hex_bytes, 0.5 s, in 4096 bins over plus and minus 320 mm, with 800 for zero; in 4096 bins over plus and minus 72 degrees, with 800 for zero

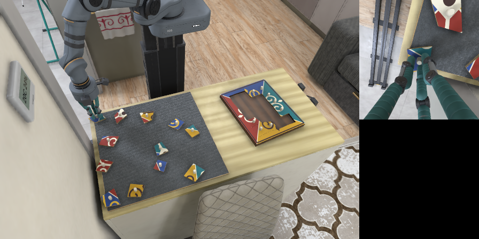R -376 884 677, 0 100 0, 98 0 -21, 17. Base. Camera 921, 0 81 59, 100 0 0

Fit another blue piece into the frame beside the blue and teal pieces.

7FF800815800800800FF6800800800
